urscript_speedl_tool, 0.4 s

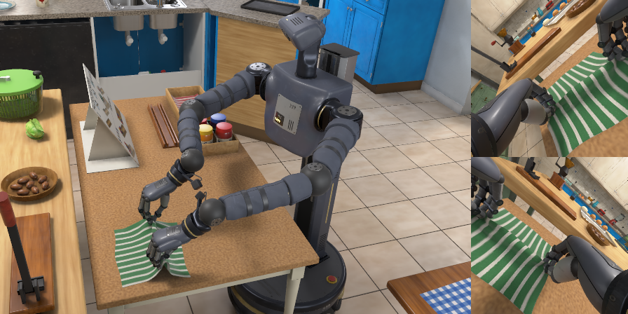R -206 984 1224, -15 98 -11, -90 -18 -40, 0, tips 16 43 122, 22 56 126, 4 55 124, -13 51 122, -28 53 109. L -157 986 1049, -18 98 1, 97 18 15, 0, tips 16 -45 122, 22 -57 125, 4 -55 124, -13 -53 122, -28 -54 109. Base. Camera 1035, 3 52 85, 100 -5 0

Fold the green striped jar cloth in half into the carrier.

speedl(in_tool([0.005, 0.000, -0.054, 0.09, 0.01, 0.04]), a=5) # right
rq_move(255) # right
set_thumb([0.000, 0.000, 0.000]) # right
set_index([0.000, 0.000, 0.000]) # right
set_middle([0.000, 0.000, 0.000]) # right
set_ring([0.000, 0.000, 0.000]) # right
set_little([0.000, 0.000, 0.000]) # right
speedl(in_tool([0.003, 0.001, -0.059, -0.11, 0.03, -0.02]), a=5) # left
rq_move(255) # left
set_thumb([0.000, 0.000, 0.000]) # left
set_index([0.000, 0.000, 0.000]) # left
set_middle([0.000, 0.000, 0.000]) # left
set_ring([0.000, 0.000, 0.000]) # left
set_little([0.000, 0.000, 0.000]) # left
set_base([0.000, 0.000, 0.000])
